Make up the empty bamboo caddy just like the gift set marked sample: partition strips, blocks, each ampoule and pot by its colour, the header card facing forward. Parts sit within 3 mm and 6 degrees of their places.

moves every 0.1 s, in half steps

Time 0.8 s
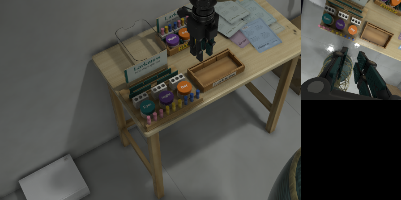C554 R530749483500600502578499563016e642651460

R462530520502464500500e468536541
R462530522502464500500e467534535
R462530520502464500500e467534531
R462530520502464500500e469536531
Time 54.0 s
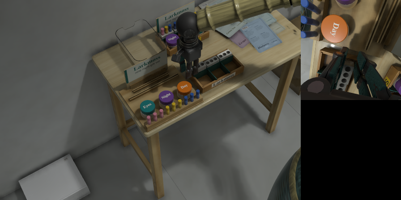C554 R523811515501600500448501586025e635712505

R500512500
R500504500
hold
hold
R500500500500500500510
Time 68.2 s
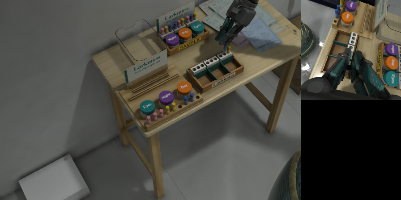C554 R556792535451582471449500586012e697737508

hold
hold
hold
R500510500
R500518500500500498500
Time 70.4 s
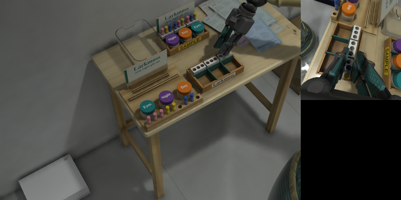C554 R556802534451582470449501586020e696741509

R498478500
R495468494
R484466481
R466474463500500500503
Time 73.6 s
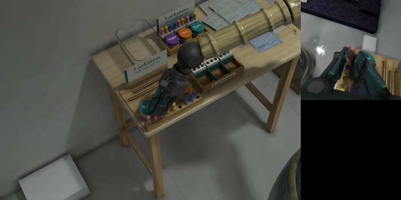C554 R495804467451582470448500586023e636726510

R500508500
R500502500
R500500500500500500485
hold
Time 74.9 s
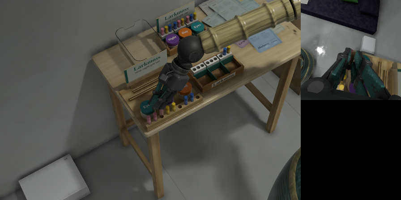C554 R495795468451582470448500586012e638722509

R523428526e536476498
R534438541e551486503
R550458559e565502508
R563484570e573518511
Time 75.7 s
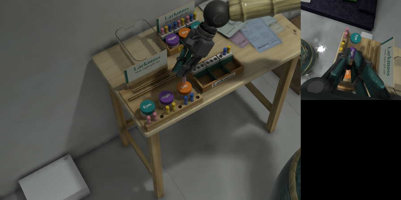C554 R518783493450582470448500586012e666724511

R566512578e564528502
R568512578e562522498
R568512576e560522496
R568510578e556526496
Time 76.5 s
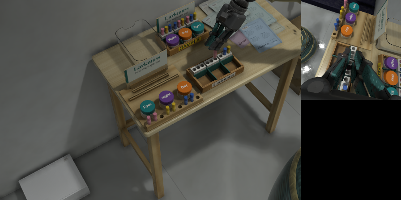C554 R547788527451582470448500586012e691735510

R534516539e522510496
R516516519e508510499
R505512506
R500506502
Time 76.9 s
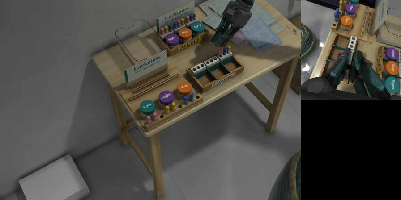C554 R552791532451582470448500586012e694737509

R500502500
hold
hold
hold
R500510498
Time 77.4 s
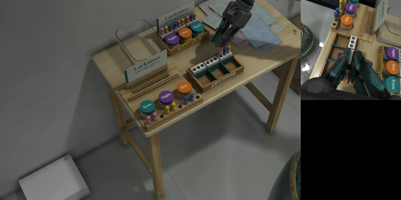C554 R553792532451582470448500586012e694737509

R500518498502500500500
R500518500
R500512500
R498510498
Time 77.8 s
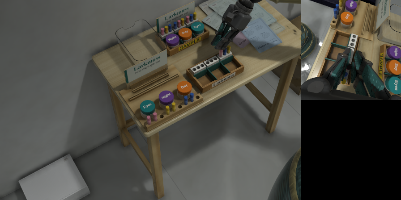C554 R553795532451582471448500586012e694738510

R498512498
R500520500
R500526500
R500524500
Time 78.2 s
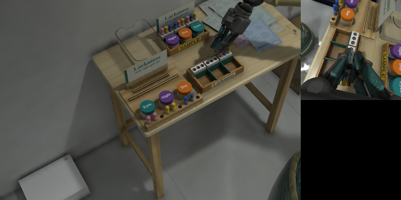C554 R552800532451582471448500586012e693740510

R500520500
hold
R500504498
hold
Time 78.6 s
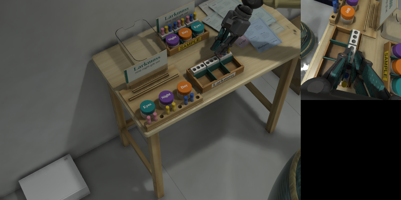C554 R552802532451582471448500586012e693741510

hold
R500500500500500500510
R498500500500500500508
hold
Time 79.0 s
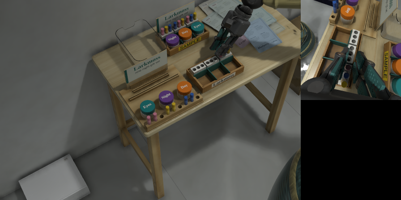C554 R552802532451582471448500586020e693741510

hold
R500496500
R500482500e502502500
R498468496
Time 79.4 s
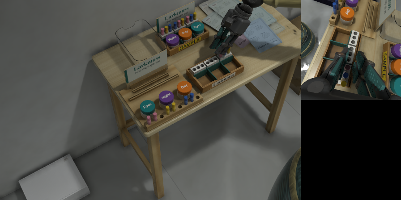C554 R552801532451582471448500586020e693741510

R488466483500500500503
R475472466
R456482446
R443490429e464482506
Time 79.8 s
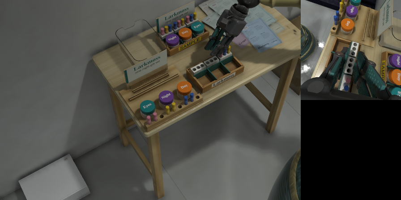C554 R547795526451582471448500586023e690737510

R434496418e453488509
R433498416e448484507
R433498414e444482508
R433500412e440482506
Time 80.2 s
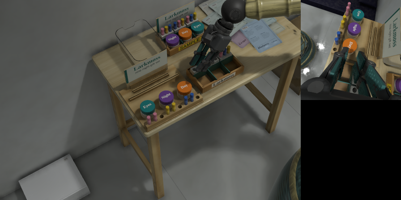C554 R531794505451582471448500586023e679733512

R433500416e436480504
R433500416e434482503
R433498416
R433500416
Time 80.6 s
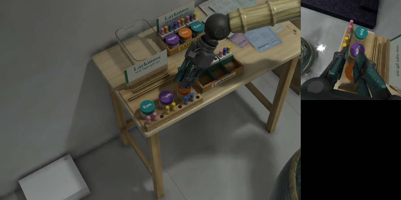C554 R516794487451582471448500586023e664728512

R440502424
R449506435e439490496
R468512457e458502498
R484518478e478506500
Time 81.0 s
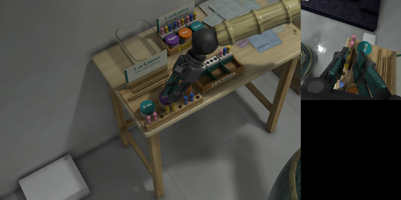C554 R506796475451582471448500586023e651725511

R493512491e492506501
Re498504500
hold
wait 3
R500500502
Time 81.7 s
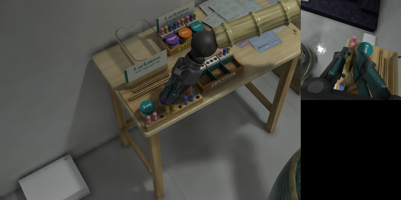C554 R506798474451582471448500586023e649726511

R500502502
hold
hold
hold
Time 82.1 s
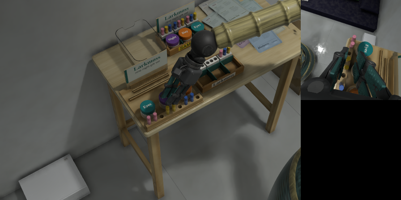C554 R506798474451582471448500586023e650726511

R500510498
R500520498498500500500
R500528500
R500530500
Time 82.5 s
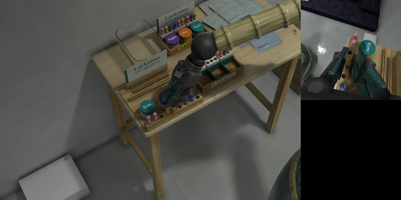C554 R506802474451582470448500586023e649728512

R500524498
R500516500
R500508500
hold
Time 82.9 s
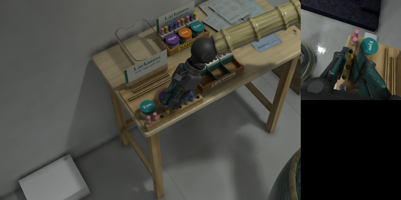C554 R506806474451582470448500586023e648729512

hold
R500500500500500500485
hold
hold
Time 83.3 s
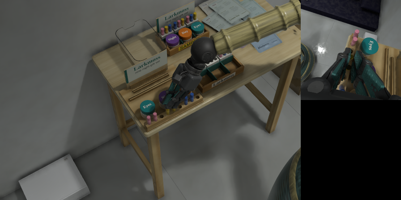C554 R506806474451582470448500586012e648729512

hold
R500496500
R500486500500500500496
R500474500
R500464500e506486497
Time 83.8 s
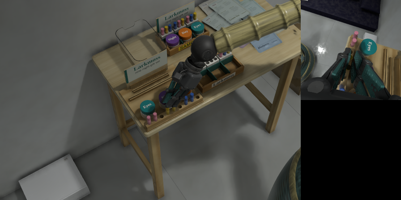C554 R506804474451582470448500586012e649728512

R502458502e508486497
R507450509e514482497
R516442520e528482497
R532450543e544490500
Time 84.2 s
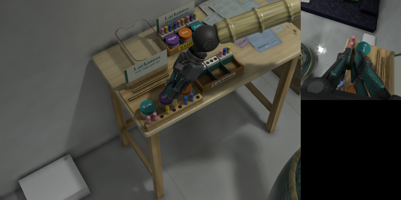C554 R508792477451582470448500586012e653724511

R547464564e559504502
R556482577e569520505
R561496582e569524503
R563502584e564524502
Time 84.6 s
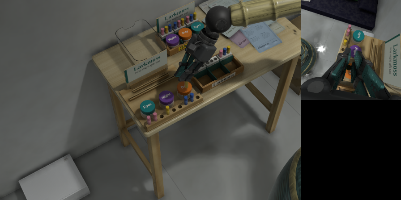C554 R518787490450582470448500586012e667727512

R563502582e562524500
R561502582e558522498
R561504582e552522497
R561504582502500498500e550518495
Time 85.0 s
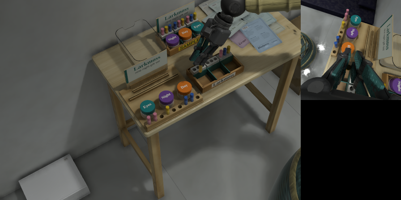C554 R533788510450581470448500586012e680732511

R561504582e546514493
R554506573e540514494
R544508560e528518497
R528512539e518512498
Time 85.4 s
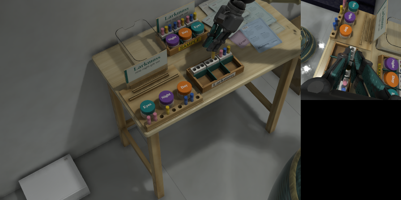C554 R545789526451582470448500586012e689736510

R514514521
R505512506
R500506500
hold
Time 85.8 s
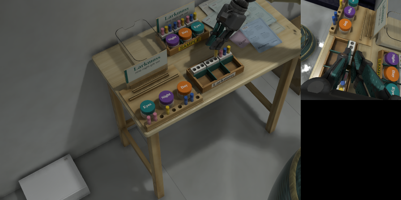C554 R547792529451582470448500586012e690737510

hold
R500500500
hold
R500502500
R498510500
R498516500
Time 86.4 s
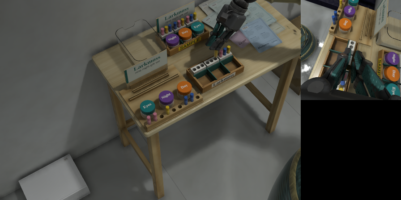C554 R547792529451582470448500586012e689737510

R500516498
R500512498
R500510500
R500514500
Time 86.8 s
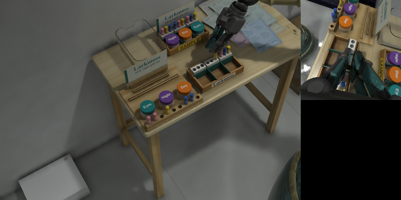C554 R547796529451582470448500586012e689738511

R500520500
R500524500
R500524498
R500520498e500518502
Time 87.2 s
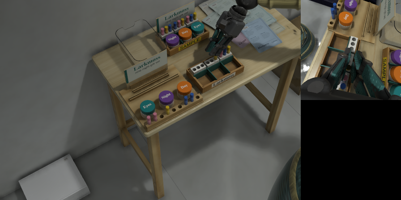C554 R547801529451582470448500586012e689740511

R500512500e500516502
Re502504500
hold
hold
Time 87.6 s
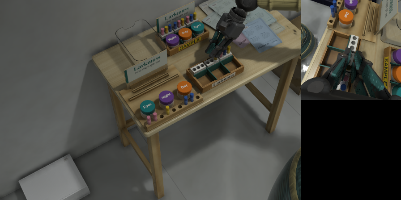C554 R547802529451582470448500586012e689742511

hold
hold
R498498498500500500510
R498500498500500500508
hold
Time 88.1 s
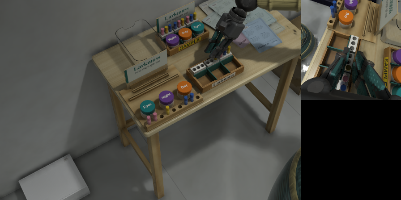C554 R547802529451582470448500586018e689742511

R500500500
R500490500
R500474500
R493466491
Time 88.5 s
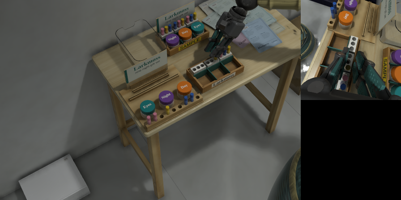C554 R547801529451582470448500586020e689740511

R480468478500500500503
R462478458
R446486439e464486506
R434494424e454488507
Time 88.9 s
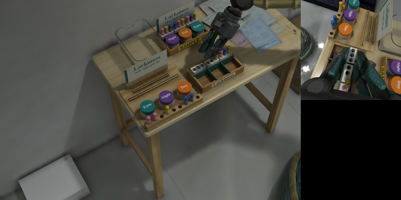C554 R540795521451582471448500586023e684736511

R428498419e444488508
R427500417
R427498417
R427498417e434482503
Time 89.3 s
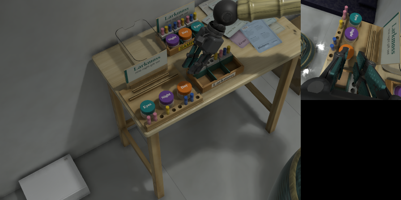C554 R524795503451582470448500586023e670732513

R430500419
R428502419
R427498417e419478494
R429498417e421484492
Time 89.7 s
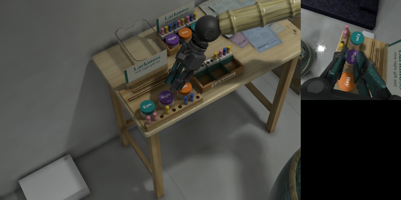C554 R508795485451582470448500586023e653727512

R430500419e416482488
R432502424e420482486
R439502432e428484485
R455508448
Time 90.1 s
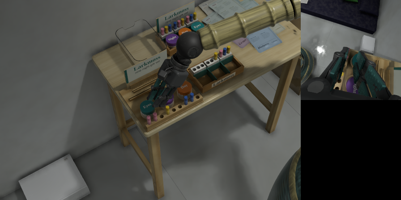C554 R493795469451582470448500586023e636724509

R475516468
R488516485
hold
hold
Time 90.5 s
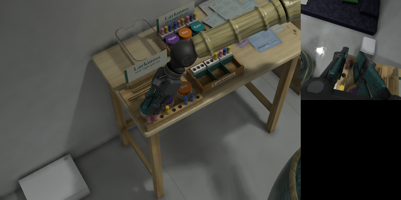C554 R489798464451582470448500586023e631723508

hold
R500510500
R500522498
R500530498
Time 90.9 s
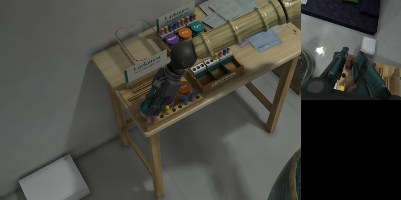C554 R489800464451582470448500586023e630724508

R500528500
R500524500
R500518500e500518504
R500510500e502514504
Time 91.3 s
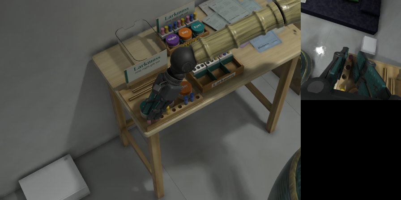C554 R489805464451582470448500586023e630727509

Re502504502
hold
R500500498500498500485
hold
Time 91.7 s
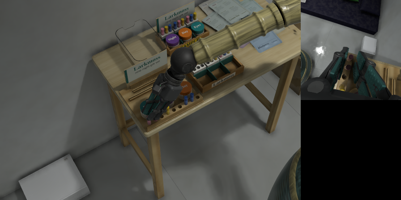C554 R489806464451582470448500585023e630728509

hold
R500498500
R500496500
R500486500500502500496
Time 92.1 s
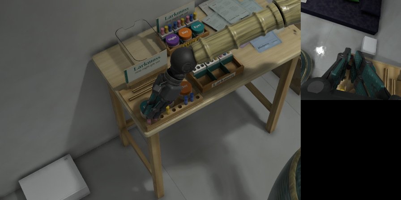C554 R489806464451582470448500585012e630728509

R500472500
R500462500
R502456502
R509448511
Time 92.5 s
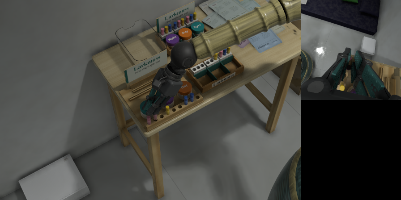C554 R489799464451582470448500586012e631723508

R521440524e532486503
R539448544e555500511
R555464565
R566482576
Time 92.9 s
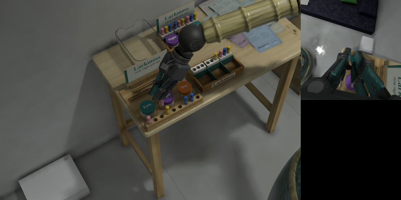C554 R497787474451582471449500586012e643721510

R568494580e580526514
R568498582
R566500582
R568498580e573524505
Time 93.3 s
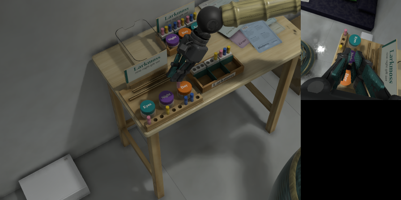C554 R513786491450582470448500586012e660726512

R568500580
R569500584
R566498582
R568500578e558520496
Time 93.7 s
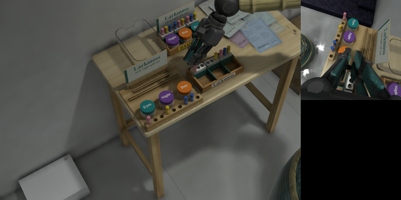C554 R528786509451582470448500586012e675730512

R566502580e554524497
R562510572e548520495
R550518559e536520496
R532522537
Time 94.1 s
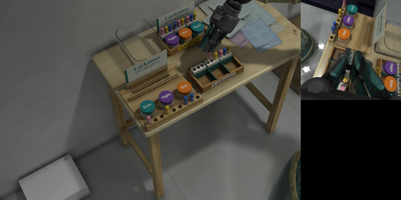C554 R541788524451582470448500586012e686735511

R514520519
R502516504
R498508498
R498502498
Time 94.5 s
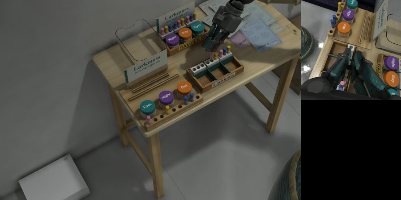C554 R543792527451582470448500586012e687737511

hold
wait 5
R500510498
R500518498
R500518498
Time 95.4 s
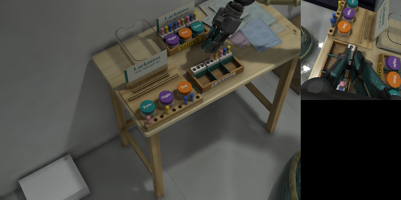C554 R543794527451582470448500586012e687738511

R500512500
R500510500
R500512500
R500520498
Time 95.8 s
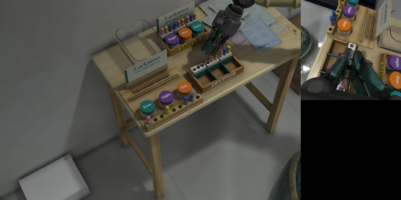C554 R543797527451582470448500586012e686739511

R498526498
R498524500e500516502
R500520500e498514502
R502512500e498510502
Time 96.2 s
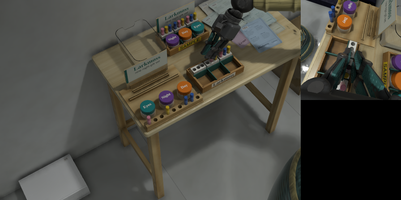C554 R543801527451582470448500586012e686741512

R500504500
hold
hold
R500500498500500498510
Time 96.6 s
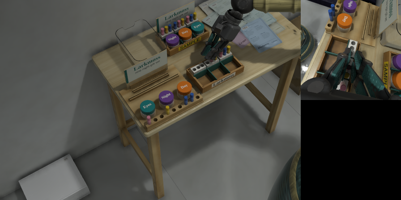C554 R543802527451582470448500586012e686742512

R500498498500500498508
R500498500500500500500
hold
R500498500
